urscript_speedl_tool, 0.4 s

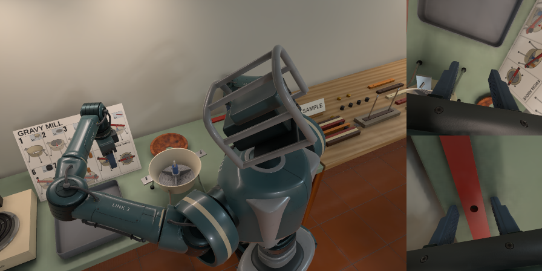R 116 911 1234, -1 100 0, 40 1 -92, 50. L -356 704 702, 0 100 0, -51 0 86, 47. Base. Camera 925, -3 65 76, 100 4 0

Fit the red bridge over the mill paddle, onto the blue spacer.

speedl(in_tool([0.001, -0.001, 0.000, 0.00, 0.00, 0.00]), a=5) # right
rq_move(202) # right
speedl(in_tool([0.000, 0.000, 0.000, 0.00, 0.00, 0.00]), a=5) # left
rq_move(147) # left
set_base([0.000, 0.000, 0.000])
